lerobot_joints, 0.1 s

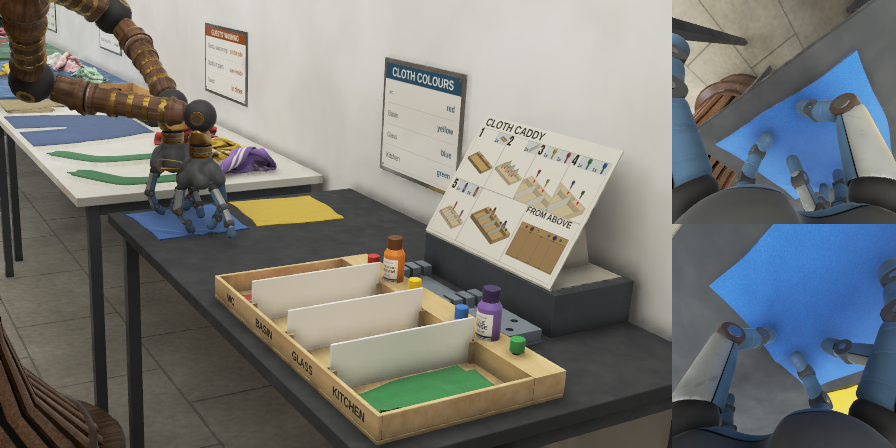R joints -87 53 113 108 -47 -83 -43, 503 -78 840, 1 0 -100, 98 20 1, 37, tips 0 -29 179, 139 0 161, 0 27 179, -140 0 161. L joints 37 73 -128 110 58 -63 -82, 496 117 838, 0 0 -100, 98 20 0, 55, tips 0 37 178, 140 0 160, 0 -37 179, -139 0 161. Torso joints 502. Base. Camera -261 -2190 1521, 46 84 -29, 88 -47 3
{"right_j1.pos": -87.2, "right_j2.pos": 53.1, "right_j3.pos": 113.3, "right_j4.pos": 108.1, "right_j5.pos": -47.2, "right_j6.pos": -83.2, "right_j7.pos": -42.9, "right_grip.pos": 19, "right_thumb_x.pos": 0.0, "right_thumb_y.pos": -29.1, "right_thumb_z.pos": 179.4, "right_index_x.pos": 139.4, "right_index_y.pos": -0.2, "right_index_z.pos": 160.8, "right_middle_x.pos": 0.2, "right_middle_y.pos": 27.2, "right_middle_z.pos": 178.8, "right_ring_x.pos": -139.8, "right_ring_y.pos": 0.0, "right_ring_z.pos": 160.6, "left_j1.pos": 37.4, "left_j2.pos": 73.5, "left_j3.pos": -127.8, "left_j4.pos": 110.4, "left_j5.pos": 57.7, "left_j6.pos": -63.2, "left_j7.pos": -81.9, "left_grip.pos": 28, "left_thumb_x.pos": 0.0, "left_thumb_y.pos": 37.0, "left_thumb_z.pos": 178.5, "left_index_x.pos": 140.3, "left_index_y.pos": -0.3, "left_index_z.pos": 160.4, "left_middle_x.pos": 0.2, "left_middle_y.pos": -37.4, "left_middle_z.pos": 178.5, "left_ring_x.pos": -138.6, "left_ring_y.pos": -0.3, "left_ring_z.pos": 161.3, "t1.pos": 501.8, "forward.pos": 0.0, "left.pos": 0.0, "turn_left.pos": 0.0}

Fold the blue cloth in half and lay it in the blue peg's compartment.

{"right_j1.pos": -87.3, "right_j2.pos": 53.0, "right_j3.pos": 113.5, "right_j4.pos": 108.1, "right_j5.pos": -46.7, "right_j6.pos": -82.7, "right_j7.pos": -43.0, "right_grip.pos": 18, "right_thumb_x.pos": 0.0, "right_thumb_y.pos": -27.0, "right_thumb_z.pos": 178.8, "right_index_x.pos": 140.2, "right_index_y.pos": -0.2, "right_index_z.pos": 160.2, "right_middle_x.pos": 0.2, "right_middle_y.pos": 26.9, "right_middle_z.pos": 178.8, "right_ring_x.pos": -139.4, "right_ring_y.pos": 0.0, "right_ring_z.pos": 160.9, "left_j1.pos": 37.4, "left_j2.pos": 73.4, "left_j3.pos": -127.8, "left_j4.pos": 110.2, "left_j5.pos": 58.0, "left_j6.pos": -63.1, "left_j7.pos": -82.1, "left_grip.pos": 19, "left_thumb_x.pos": 0.0, "left_thumb_y.pos": 27.3, "left_thumb_z.pos": 179.0, "left_index_x.pos": 140.1, "left_index_y.pos": -0.3, "left_index_z.pos": 160.4, "left_middle_x.pos": 0.2, "left_middle_y.pos": -29.9, "left_middle_z.pos": 179.0, "left_ring_x.pos": -140.2, "left_ring_y.pos": -0.3, "left_ring_z.pos": 159.9, "t1.pos": 501.6, "forward.pos": 0.1, "left.pos": -0.3, "turn_left.pos": 0.0}
